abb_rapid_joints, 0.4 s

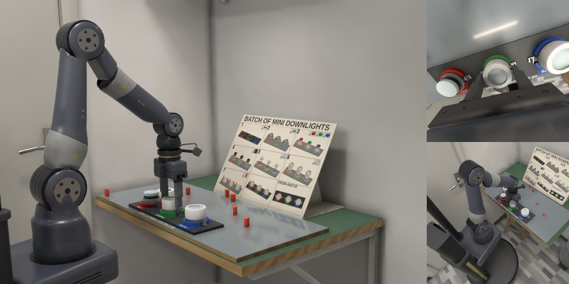R joints 14 18 110 0 51 1, 380 -81 60, 1 0 -100, -26 -97 0, 63. Torso joints 424. Base. Camera -649 -1051 453, 78 61 -16, 61 -79 -3
MoveAbsJ [14.3,17.9,110.3,0.3,51.4,0.7], vmax, fine, tool0;
g_MoveTo 62.8;
Set_torso [424.1];
Set_base [0.0,0.0,0.0];

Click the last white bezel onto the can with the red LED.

MoveAbsJ [14.3,17.7,110.1,0.3,52.1,0.7], vmax, fine, tool0;
g_MoveTo 69.5;
Set_base [-0.1,-0.2,0.0];
